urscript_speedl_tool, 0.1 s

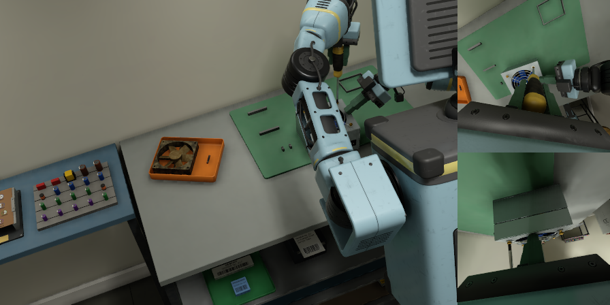R 233 1122 1232, -78 59 -20, 24 0 -97, 0. L 204 969 1284, 0 100 0, 95 0 -31, 31. Base. Camera 1235, -9 71 69, 99 13 0

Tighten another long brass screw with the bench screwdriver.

speedl(in_tool([0.000, 0.000, 0.000, 0.00, 0.00, 0.00]), a=5) # right
rq_move(255) # right
speedl(in_tool([-0.001, 0.008, 0.000, -0.01, -0.02, 2.21]), a=5) # left
rq_move(255) # left
set_base([0.000, 0.000, 0.00])
